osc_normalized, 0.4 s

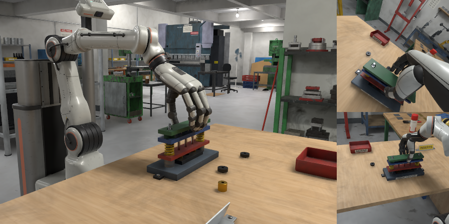R 504 14 997, 2 7 -100, 100 -1 2, 62, tips 21 25 176, 30 108 178, 6 108 178, -18 109 173, -39 112 155. Base. Camera 905 -801 1202, -49 85 -19, 86 50 1

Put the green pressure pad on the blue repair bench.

[-0.003, -0.001, -0.012, 0.000, 0.000, 0.000, 0.10, 0.002, 0.009, 0.000, 0.000, -0.008, 0.002, 0.000, -0.006, 0.000, 0.000, -0.009, 0.000, 0.000, -0.009, 0.000, 0.000, 0.000, 0.000]
